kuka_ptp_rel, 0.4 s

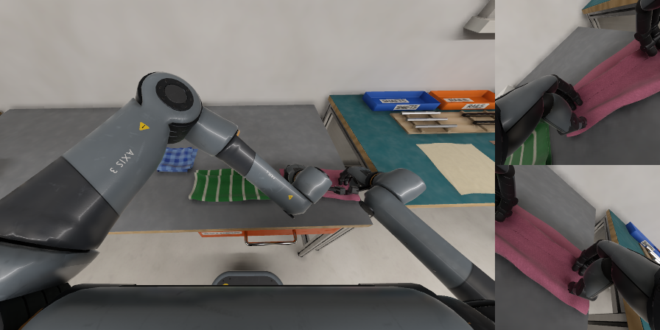R joints -25 57 -2 131 26 -58 39, 443 -369 817, 2 -1 -100, 100 -9 3, 23, tips 17 27 123, 25 66 125, 6 67 124, -14 68 121. L joints 101 8 -111 101 51 -69 129, 451 -182 818, 3 0 -100, -100 3 -3, 24, tips 17 -27 123, 25 -67 124, 6 -67 124, -14 -68 121. Torso joints 613. Base. Head 0 52. Camera 123 1 1361, 62 0 -79, 0 -100 0

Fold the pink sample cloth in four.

R: PTP_REL {A1 1.29, A2 0.07, A3 -0.58, A4 -0.99, A5 0.30, A6 -0.02, A7 -0.10}
R: GRIP(96.0)
R: SET_thumb({thumb_x 1.3, thumb_y -34.5, thumb_z -3.3})
R: SET_index({index_x 3.1, index_y 33.4, index_z -4.0})
R: SET_middle({middle_x 0.0, middle_y 33.0, middle_z -3.3})
R: SET_ring({ring_x -2.9, ring_y 21.7, ring_z 0.1})
L: PTP_REL {A1 -0.29, A2 -0.08, A3 -0.10, A4 -1.07, A5 0.01, A6 0.53, A7 -0.75}
L: GRIP(96.0)
L: SET_thumb({thumb_x 0.5, thumb_y 34.4, thumb_z -4.4})
L: SET_index({index_x 2.9, index_y -29.8, index_z -2.3})
L: SET_middle({middle_x 0.0, middle_y -33.0, middle_z -3.2})
L: SET_ring({ring_x -1.0, ring_y -20.5, ring_z 0.1})
